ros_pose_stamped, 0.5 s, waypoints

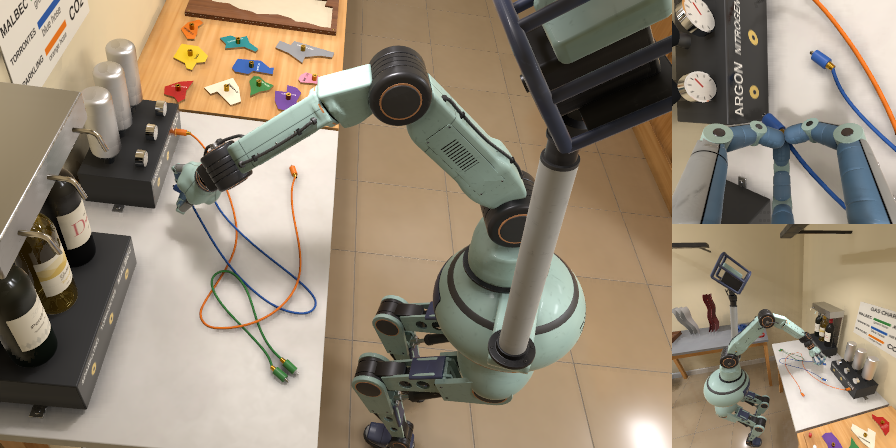R 630 117 857, 55 -28 -79, -75 27 -61, 2, tips 0 -8 129, 9 4 133, -9 2 133. Base. Camera 122 913 1831, 13 -65 -75, -94 -33 12
pose: {position: {x: 0.6304, y: 0.1166, z: 0.8571}, orientation: {x: -0.534, y: 0.780, z: -0.285, w: 0.155}}
gripper: {position: 0.0024}
thumb: {thumb_x: 0.0000, thumb_y: -0.0082, thumb_z: 0.1294}
index: {index_x: 0.0094, index_y: 0.0039, index_z: 0.1331}
middle: {middle_x: -0.0090, middle_y: 0.0020, middle_z: 0.1333}
base: {forward: 0.0000, left: 0.0000, turn_left: 0.000}

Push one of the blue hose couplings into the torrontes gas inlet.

pose: {position: {x: 0.5820, y: 0.2248, z: 0.8597}, orientation: {x: -0.601, y: 0.703, z: -0.333, w: 0.185}}
gripper: {position: 0.0002}
thumb: {thumb_x: 0.0000, thumb_y: -0.0063, thumb_z: 0.1294}
index: {index_x: -0.0011, index_y: -0.0006, index_z: 0.1261}
middle: {middle_x: 0.0020, middle_y: -0.0010, middle_z: 0.1263}
